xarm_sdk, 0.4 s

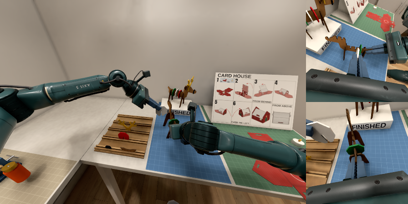R 466 -37 91, 74 22 -64, 28 -96 0, 3. L 503 54 169, 18 -74 -65, -97 -25 1, 3. Base. Camera 118 15 430, 84 14 -52, 16 -99 0
right.set_servo_cartesian([466.1, -37.1, 90.6, -179.6, -50.3, 15.7])
right.set_gripper_position(26)
left.set_servo_cartesian([503.0, 54.1, 169.4, 179.3, -49.5, -75.2])
left.set_gripper_position(23)
base.move(0.0, 0.0, 0.0)

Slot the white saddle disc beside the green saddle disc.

right.set_servo_cartesian([466.0, -37.3, 90.9, -179.5, -50.4, 15.8])
right.set_gripper_position(0)
left.set_servo_cartesian([521.5, -4.2, 163.6, 179.6, -49.5, -73.9])
left.set_gripper_position(4)
